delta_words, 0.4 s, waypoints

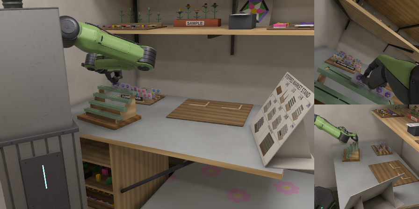R -232 372 1595, 16 93 34, 60 -36 71, 0, tips 22 47 121, 22 58 126, 5 34 78, -9 33 67. Base. Camera 559, -1 30 95, 100 3 0

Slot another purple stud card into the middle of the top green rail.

R down 1 tipaway 0t501494503i499498500m500500501r500500500 B500500500
